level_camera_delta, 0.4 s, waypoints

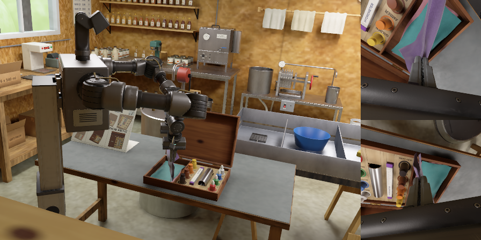R 5 740 1550, -3 98 20, -99 0 -12, 2. L -16 734 1723, -1 100 5, -99 0 -12, 2. Base. Camera 924, 2 32 95, 100 -6 0

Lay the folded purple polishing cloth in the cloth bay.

R482499562500554500499 L563493554500554500499 B500500500
